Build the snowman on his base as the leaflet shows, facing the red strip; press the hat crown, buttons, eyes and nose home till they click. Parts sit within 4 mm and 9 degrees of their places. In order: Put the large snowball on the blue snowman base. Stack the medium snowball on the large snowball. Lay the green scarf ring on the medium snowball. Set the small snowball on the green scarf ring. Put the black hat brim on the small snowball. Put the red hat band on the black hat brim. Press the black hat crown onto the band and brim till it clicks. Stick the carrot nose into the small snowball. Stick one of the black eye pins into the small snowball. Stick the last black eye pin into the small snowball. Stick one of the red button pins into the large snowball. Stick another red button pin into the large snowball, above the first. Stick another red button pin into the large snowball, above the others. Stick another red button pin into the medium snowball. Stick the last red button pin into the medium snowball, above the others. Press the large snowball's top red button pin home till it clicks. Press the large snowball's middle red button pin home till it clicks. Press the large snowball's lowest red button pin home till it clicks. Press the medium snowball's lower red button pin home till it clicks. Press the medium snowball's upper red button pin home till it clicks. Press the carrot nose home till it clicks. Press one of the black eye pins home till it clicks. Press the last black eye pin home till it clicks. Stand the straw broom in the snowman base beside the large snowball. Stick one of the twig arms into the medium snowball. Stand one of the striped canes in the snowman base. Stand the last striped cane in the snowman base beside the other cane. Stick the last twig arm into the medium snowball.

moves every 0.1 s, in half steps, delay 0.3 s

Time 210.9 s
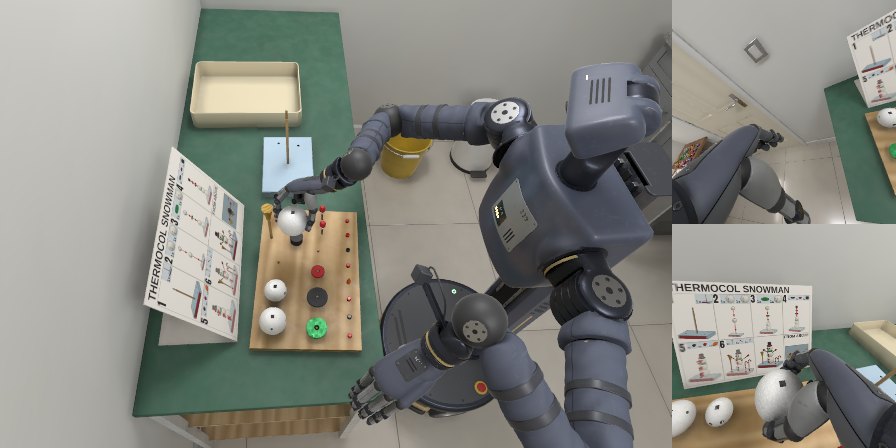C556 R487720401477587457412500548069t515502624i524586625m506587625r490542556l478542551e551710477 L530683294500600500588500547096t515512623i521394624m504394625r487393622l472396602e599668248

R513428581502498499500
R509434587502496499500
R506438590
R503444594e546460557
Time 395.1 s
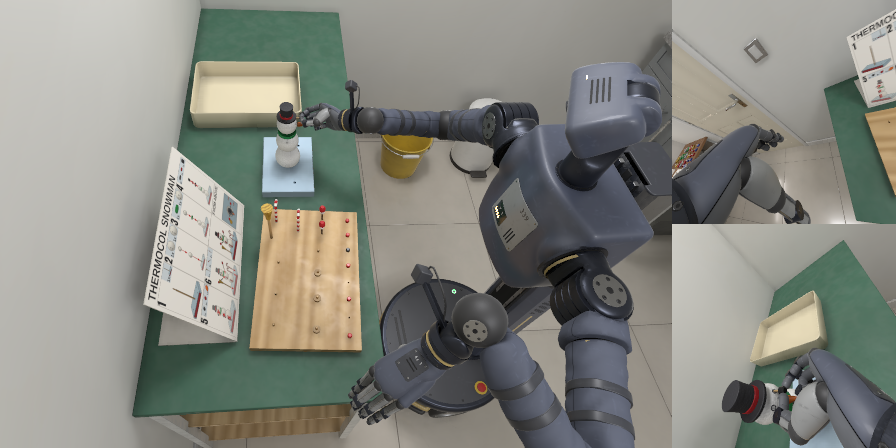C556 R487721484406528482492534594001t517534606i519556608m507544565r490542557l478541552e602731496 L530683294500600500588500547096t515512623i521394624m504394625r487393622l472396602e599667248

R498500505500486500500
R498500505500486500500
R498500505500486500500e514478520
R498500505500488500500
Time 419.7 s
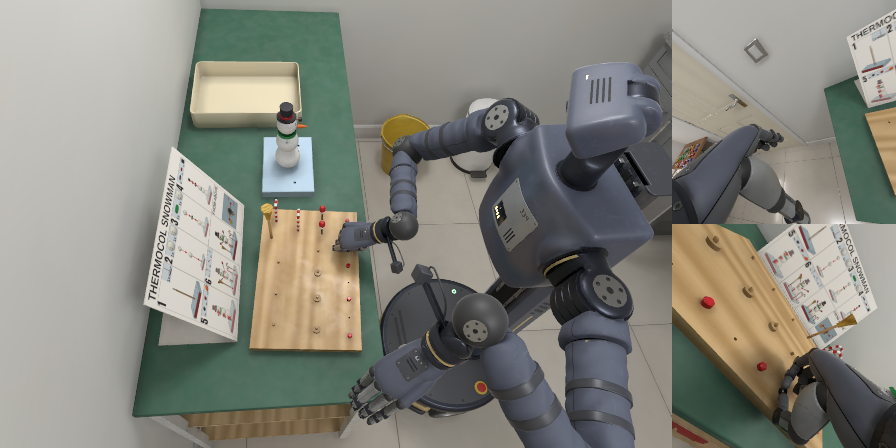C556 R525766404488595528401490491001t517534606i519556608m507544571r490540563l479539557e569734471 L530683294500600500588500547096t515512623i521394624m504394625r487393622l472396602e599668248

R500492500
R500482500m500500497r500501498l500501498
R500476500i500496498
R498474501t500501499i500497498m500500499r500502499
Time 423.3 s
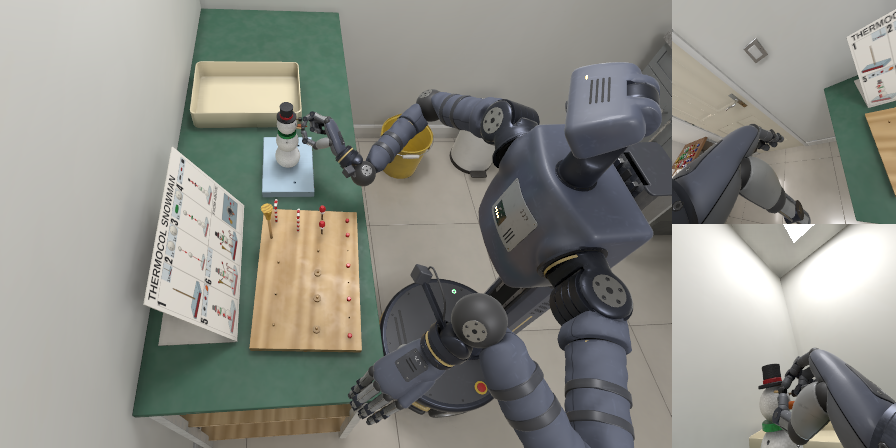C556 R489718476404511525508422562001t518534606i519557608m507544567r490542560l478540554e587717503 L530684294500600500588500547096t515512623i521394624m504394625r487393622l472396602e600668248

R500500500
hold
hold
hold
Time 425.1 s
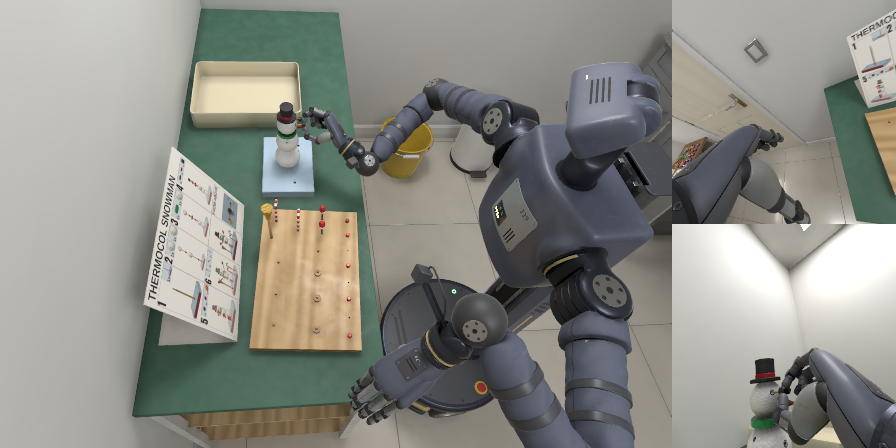C556 R489720479404518520498421562001t518534606i519557608m507544567r490542560l478540554e591711508 L530683294500600500588500547096t515512623i521394624m504394625r487393622l472396602e599667248

R491500499
R489500500
R491500499
R494500500
hold
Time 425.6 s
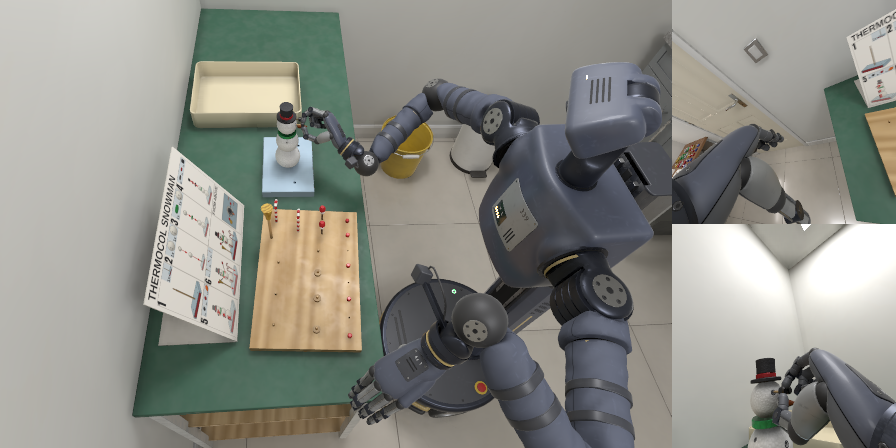C556 R488720479404518520498421562001t518534606i519557608m507544567r490542560l478540554e590711508 L530683294500600500588500547096t515512623i521394624m504394625r487393622l472396602e599667248

hold
hold
hold
hold
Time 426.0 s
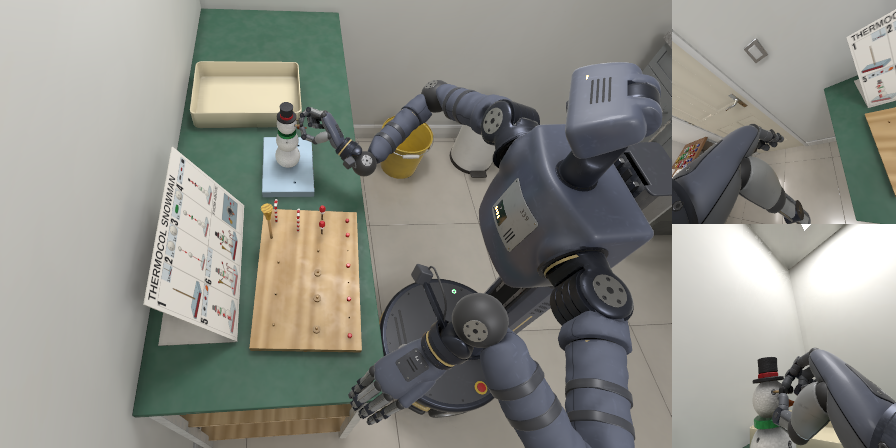C556 R487720479404518520498421562001t517534606i519557608m507544567r490542560l478540554e590712507 L530683294500600500588500547096t515512623i521394624m504394625r487393622l472396602e599667248

hold
R499500498500506500500t499501500i501495498
R499500496499510498500
R498500494499512498500m500500499
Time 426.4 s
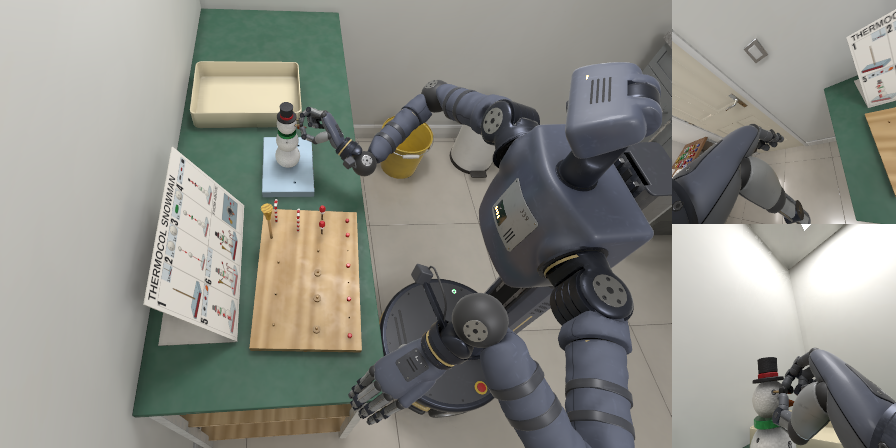C556 R487720479404518520498421562001t517534606i519557608m507544567r490542560l478540554e590712507 L530683294500600500588500547096t515512623i521394624m504394625r487393622l472396602e599667248

R500500494500514500500i500496498
R500502494500516500500t500501499
R500502494500516500500m500500501
R498500494500512500500
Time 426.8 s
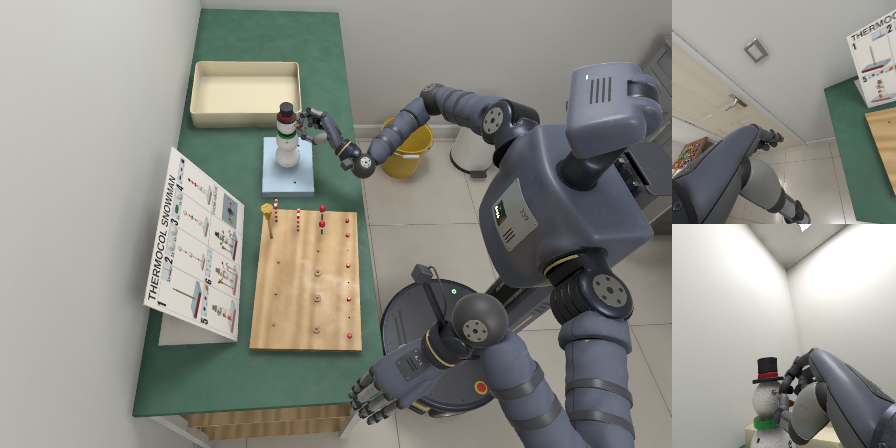C556 R487720479405519525501422562001t517534606i519556608m507544567r490542560l478540554e589714505 L530683294500600500588500547096t515512623i521394624m504394625r487393622l472396602e599667248

R498500494500510500500
Rl501500501
hold
hold
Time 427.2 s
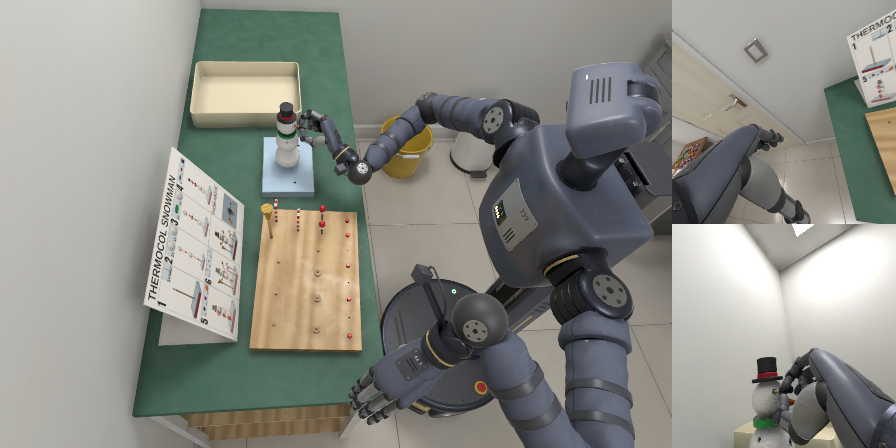C556 R487720478408519535508422562001t517534606i518556608m507544567r490542560l478540554e586719501 L530683294500600500588500547096t515512623i521394624m504394625r487393622l472396602e599667248

hold
R498500501
hold
R497500499
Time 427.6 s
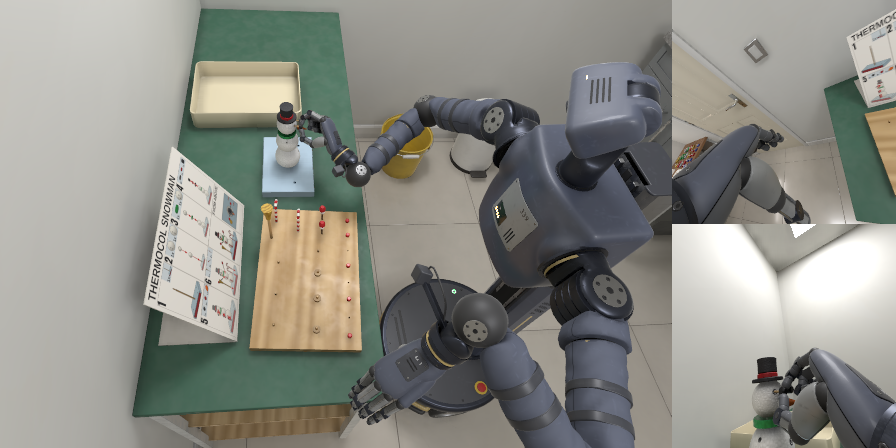C556 R487720478409519537509422561001t517534606i518556608m507544567r490542560l479540555e585720500 L530683294500600500588500547096t515512623i521394624m504394625r487393622l472396602e599667248

R497498499
hold
R497498503
hold
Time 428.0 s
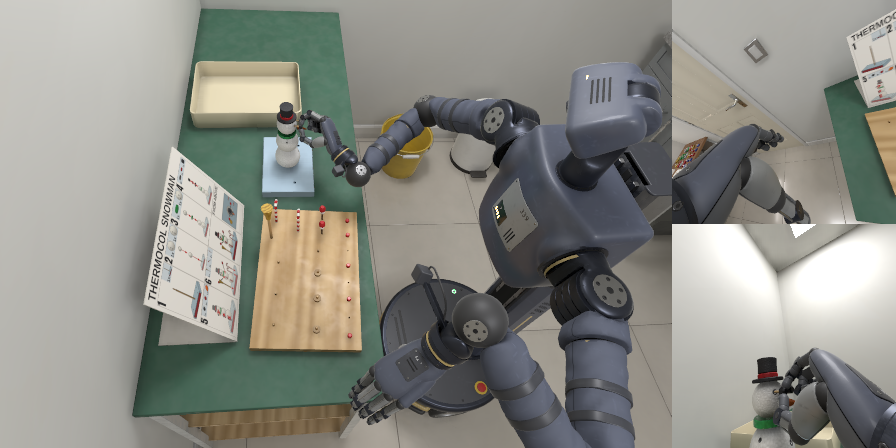C556 R487720478409519537509422561001t517534606i518556608m507544567r490542560l479540555e585720500 L530683294500600500588500547096t515512623i521394624m504394625r487393622l472396602e599667248

R497502503l500500499
Rt501502499i501495498m500500499
R498504501r499500499l500501499
R497504499m500501498r499501498l500501499
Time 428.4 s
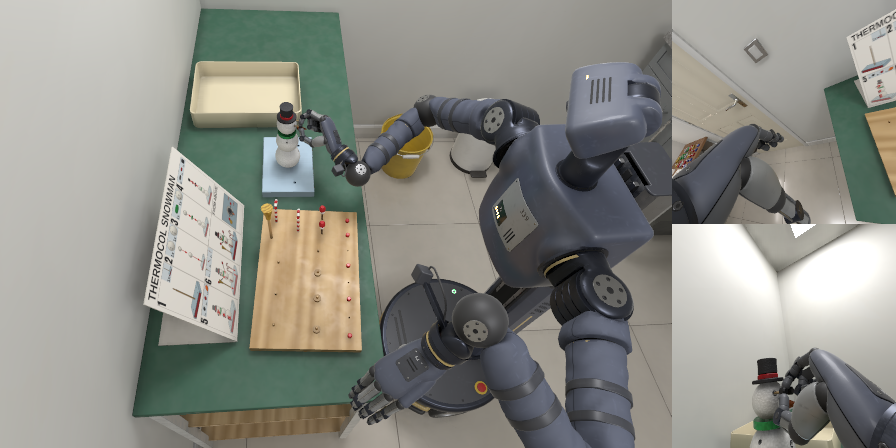C556 R487719478409519537509422561001t516534606i518556608m507544567r490542560l479540555e585720500 L530683294500600500588500547096t515512623i521394624m504394625r487393622l472396602e599667248

Rt500502499l500501499
Rl500500499
R497500497
R497498497
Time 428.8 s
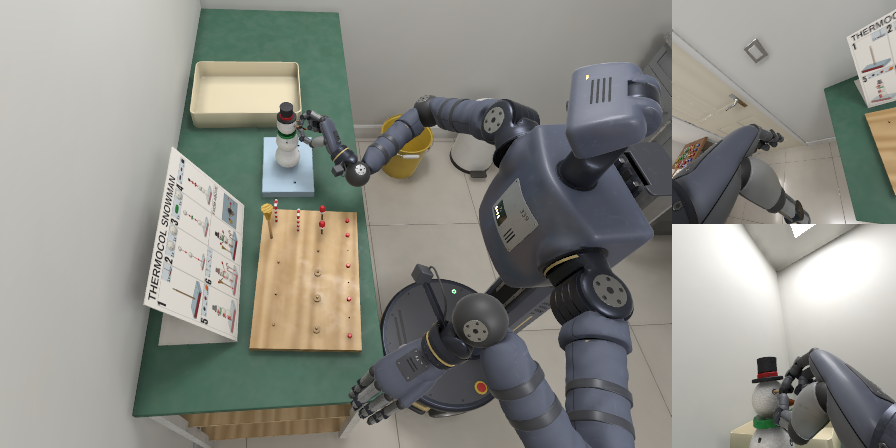C556 R487720478409519537509422561001t517534606i519556608m507544566r490542559l478541553e585720500 L530683294500600500588500547096t515512623i521394624m504394625r487393622l472396602e599667248

R496498500
R496498501
R497498503
R497500503
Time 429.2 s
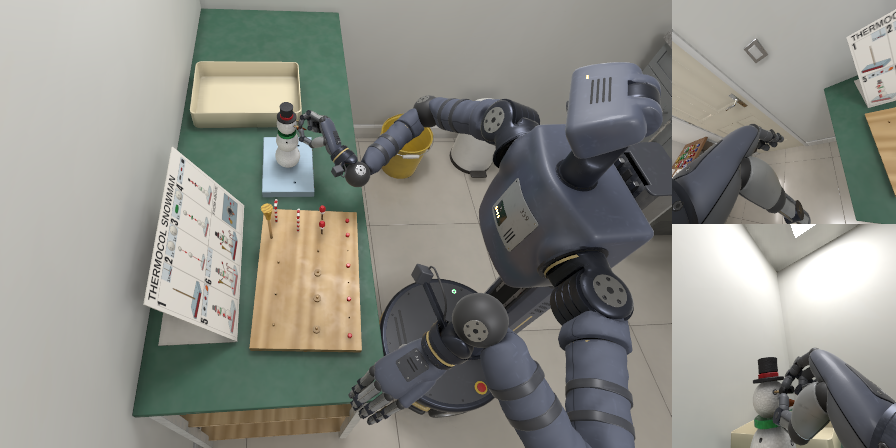C556 R487720478409519537509422561002t517534606i519556608m507545565r490543558l478541553e585720500 L530683294500600500588500547096t515512623i521394624m504394625r487393622l472396602e599667248

R497502503
hold
R496504501
R496504500
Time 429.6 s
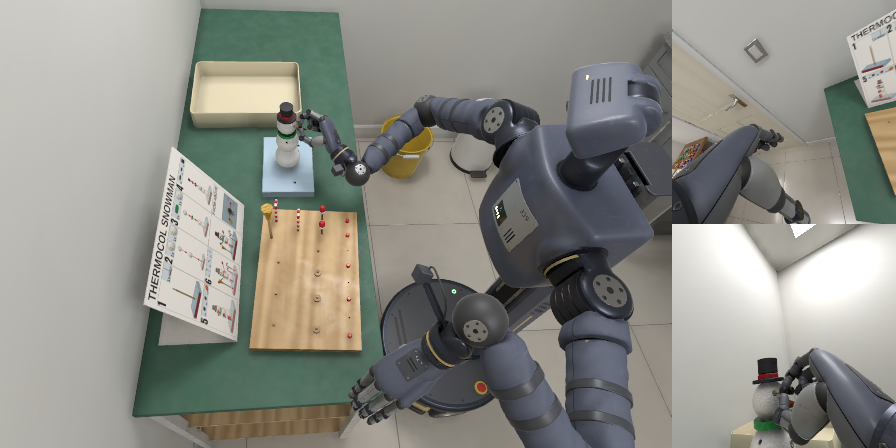C556 R487719478409519537509422561001t517534606i519556608m507545565r490543558l478541553e585720500 L530683294500600500588500547096t515512623i521394624m504394625r487393622l472396602e599667248

hold
hold
R496500500
hold
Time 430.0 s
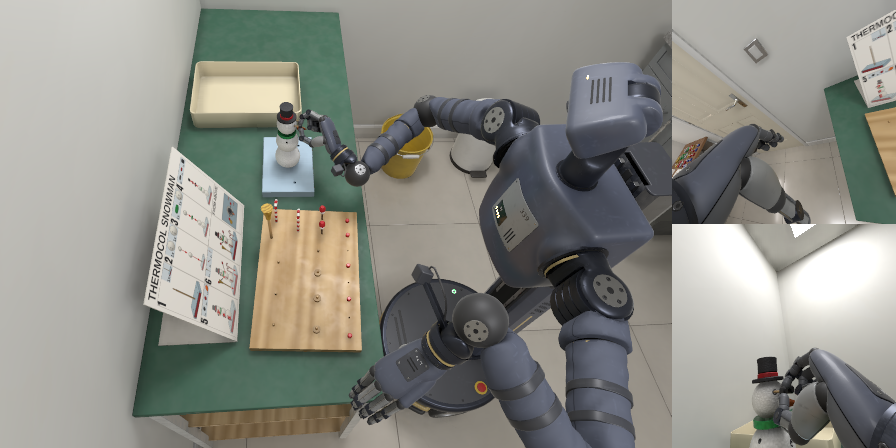C556 R487720478409518537509422561001t517534606i519556608m507545565r490543558l478541553e585720500 L530683294500600500588500547096t515512623i521394624m504394625r487393622l472396602e599667248

R497500499
Rt500500499i501496498
Rm500499501r500499501l501500501
Rm500499502
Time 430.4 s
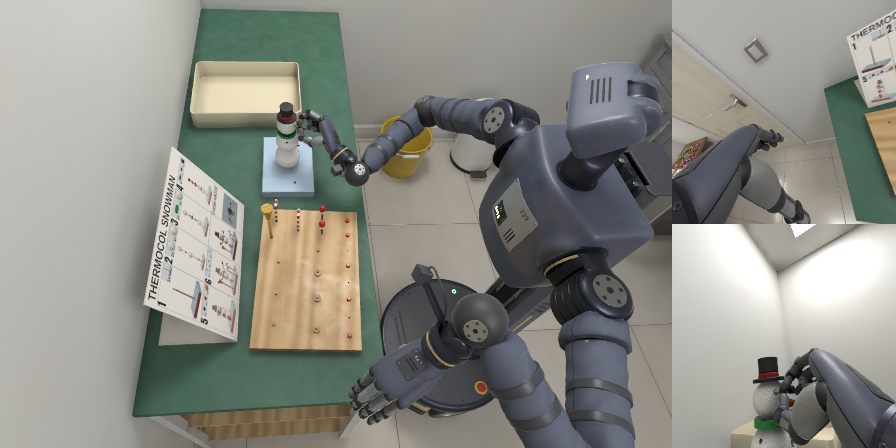C556 R486720478409519537509422561001t517534606i519556608m507545565r490543558l478541553e585720500 L530683294500600500588500547096t515512623i521394624m504394625r487393622l472396602e599667248

Rt500501500r500499502l501499502
hold
R497500499
hold
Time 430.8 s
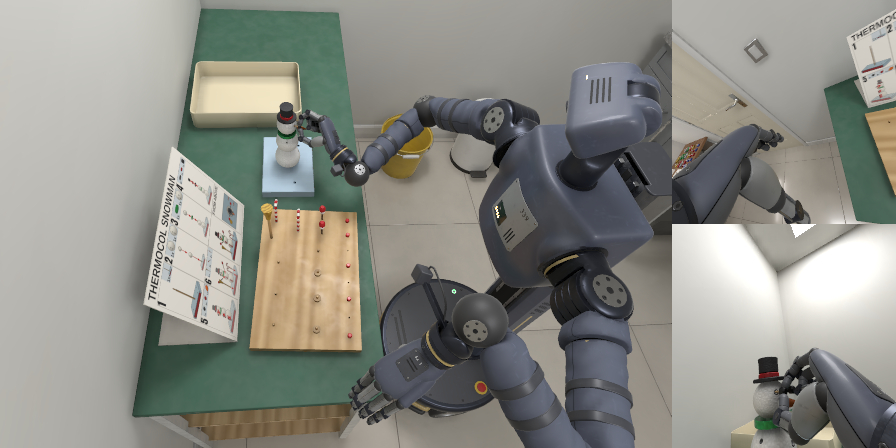C556 R486720478409519537509422561002t517534606i519556608m507544567r490542559l479541553e585720500 L530683294500600500588500547096t515512623i521394624m504394625r487393622l472396602e599667248

R496500500
hold
R496498501
Re494494502
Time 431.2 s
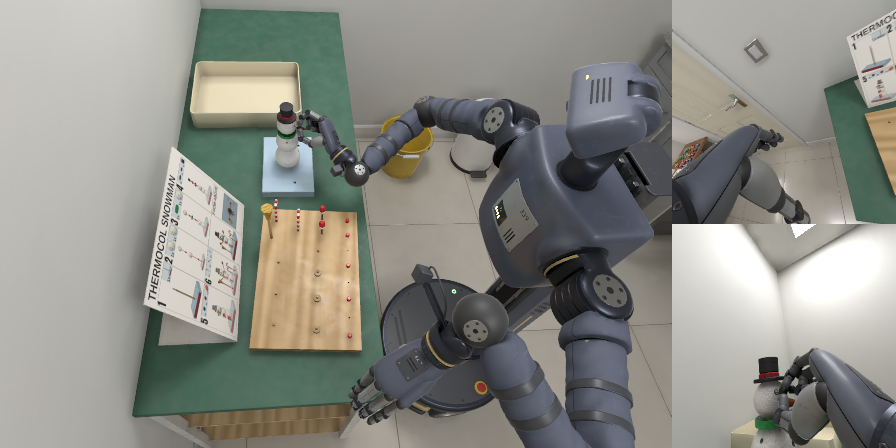C556 R486720478409519537509422561002t517534606i519556608m507544567r490541560l479540555e585720499 L530683294500600500588500547096t515512623i521394624m504394625r487393622l472396602e599667248

R497500503t500502499i500496498r500500499l500501499
Ri500495498m500500499r500501499
Rt501502499r500501498l500501498
R496504501m500501498
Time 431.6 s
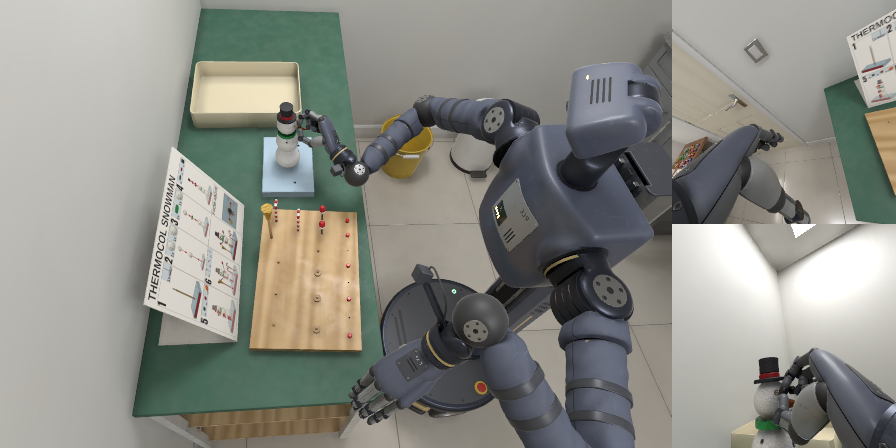C556 R486719478409519537509422561001t516534606i519556608m507544567r490541560l479540555e584720500 L530683294500600500588500547096t515512623i521394624m504394625r487393622l472396602e599668248

hold
R496504500r500500499
R496502500
hold
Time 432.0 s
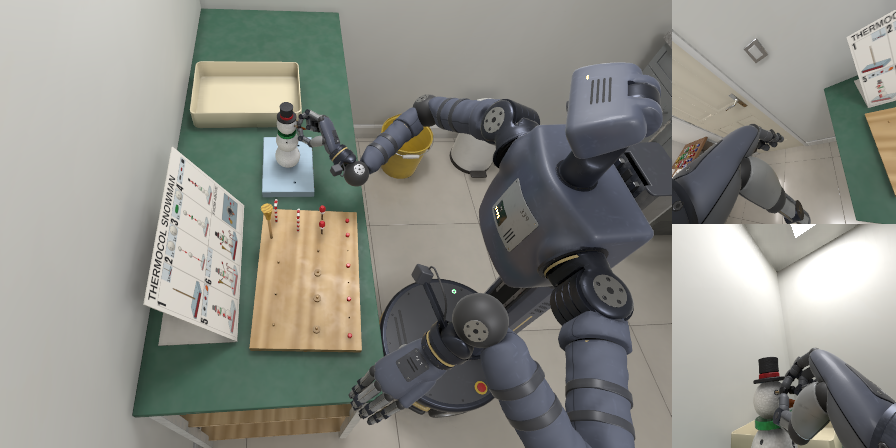C556 R486720478409518537509422561001t517534606i519556608m507544565r490542558l478541553e584720500 L530683294500600500588500547096t515512623i521394624m504394625r487393622l472396602e599668248

R496500501
hold
hold
hold
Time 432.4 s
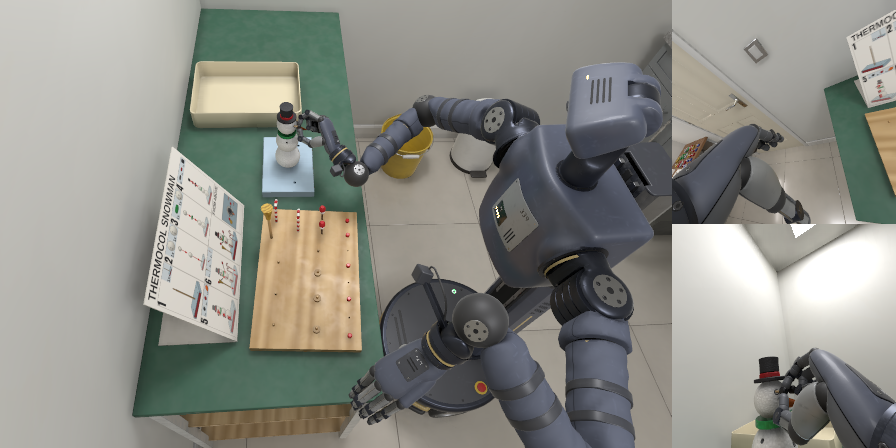C556 R486720478409518537509422561002t517534606i519556608m507545565r490542558l478541552e584720500 L530683294500600500588500547096t515512623i521394624m504394625r487393622l472396602e599668248

R499502503502496499500
R501502504502490499500
R502500506500484500500
R501500508500482500500
R501500508500482500500t500501499i501496498
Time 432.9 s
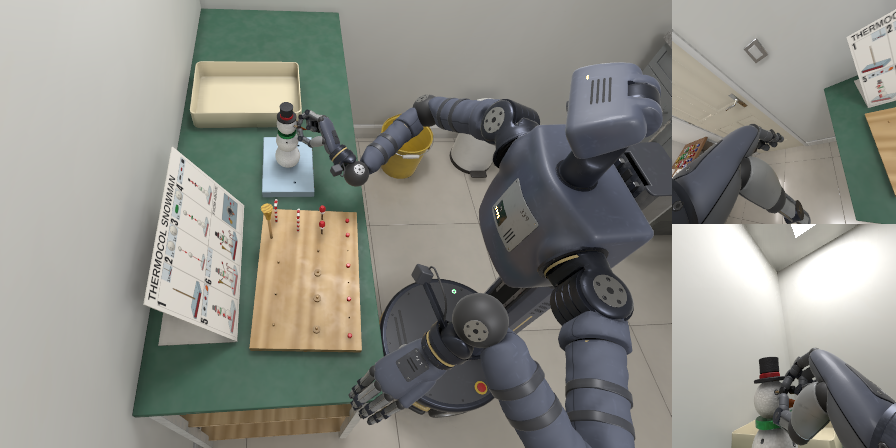C556 R486720478409518536508421561002t517534606i519556608m507545565r490542558l478541552e584719500 L530683294500600500588500547096t515512623i521394624m504394625r487393622l472396602e599668248

R501500508500482500500i501497498m500499501r500500501l500500501
R500500506500484500500m500499502r500500502
R500502504500488500500l501499502
Rm500500502r500499501
